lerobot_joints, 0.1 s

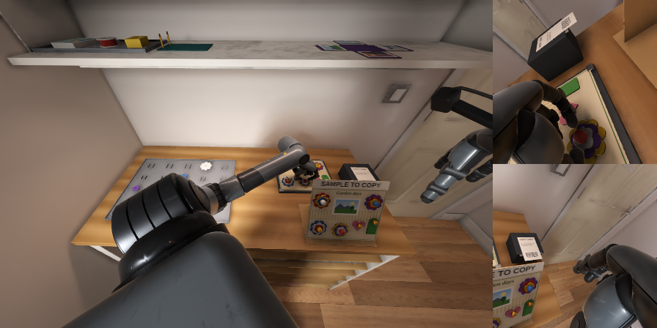R joints 95 50 -57 102 -108 96 -111, 506 12 389, 0 0 -100, 100 0 0, 96, tips 17 -13 122, 29 106 123, 6 107 125, -18 107 121. L joints 15 32 -7 93 44 -68 -15, 612 310 33, 0 0 -100, -89 45 0, 13, tips 17 -26 107, 26 -67 109, 6 -44 74, -13 -40 66. Torso joints 686. Base. Head 54 44. Camera 99 66 624, 42 58 -70, 81 -59 0
{"right_j1.pos": 95.3, "right_j2.pos": 49.9, "right_j3.pos": -56.9, "right_j4.pos": 101.8, "right_j5.pos": -107.7, "right_j6.pos": 96.0, "right_j7.pos": -110.8, "right_grip.pos": 100, "right_thumb_x.pos": 16.8, "right_thumb_y.pos": -12.7, "right_thumb_z.pos": 121.9, "right_index_x.pos": 29.1, "right_index_y.pos": 106.0, "right_index_z.pos": 123.5, "right_middle_x.pos": 5.6, "right_middle_y.pos": 107.0, "right_middle_z.pos": 124.6, "right_ring_x.pos": -18.0, "right_ring_y.pos": 106.8, "right_ring_z.pos": 121.1, "left_j1.pos": 15.1, "left_j2.pos": 32.4, "left_j3.pos": -6.7, "left_j4.pos": 93.5, "left_j5.pos": 44.2, "left_j6.pos": -67.6, "left_j7.pos": -15.1, "left_grip.pos": 13, "left_thumb_x.pos": 17.4, "left_thumb_y.pos": -25.9, "left_thumb_z.pos": 107.2, "left_index_x.pos": 25.8, "left_index_y.pos": -66.9, "left_index_z.pos": 109.3, "left_middle_x.pos": 5.6, "left_middle_y.pos": -43.6, "left_middle_z.pos": 74.4, "left_ring_x.pos": -13.1, "left_ring_y.pos": -39.9, "left_ring_z.pos": 66.0, "t1.pos": 686.2, "forward.pos": 0.0, "left.pos": 0.0, "turn_left.pos": 0.0, "pan.pos": 53.9, "tilt.pos": 44.4}

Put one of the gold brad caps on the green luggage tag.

{"right_j1.pos": 95.4, "right_j2.pos": 49.8, "right_j3.pos": -56.9, "right_j4.pos": 101.9, "right_j5.pos": -107.7, "right_j6.pos": 96.1, "right_j7.pos": -110.8, "right_grip.pos": 100, "right_thumb_x.pos": 16.8, "right_thumb_y.pos": -12.7, "right_thumb_z.pos": 121.9, "right_index_x.pos": 29.1, "right_index_y.pos": 105.9, "right_index_z.pos": 123.5, "right_middle_x.pos": 5.6, "right_middle_y.pos": 107.0, "right_middle_z.pos": 124.6, "right_ring_x.pos": -18.0, "right_ring_y.pos": 106.8, "right_ring_z.pos": 121.1, "left_j1.pos": 9.4, "left_j2.pos": 32.9, "left_j3.pos": -3.1, "left_j4.pos": 99.9, "left_j5.pos": 42.2, "left_j6.pos": -69.1, "left_j7.pos": -11.9, "left_grip.pos": 14, "left_thumb_x.pos": 17.0, "left_thumb_y.pos": -25.8, "left_thumb_z.pos": 107.6, "left_index_x.pos": 26.1, "left_index_y.pos": -67.1, "left_index_z.pos": 109.2, "left_middle_x.pos": 5.6, "left_middle_y.pos": -44.0, "left_middle_z.pos": 74.2, "left_ring_x.pos": -13.3, "left_ring_y.pos": -39.9, "left_ring_z.pos": 66.1, "t1.pos": 685.9, "forward.pos": 0.0, "left.pos": 0.1, "turn_left.pos": 0.0, "pan.pos": 53.9, "tilt.pos": 44.4}
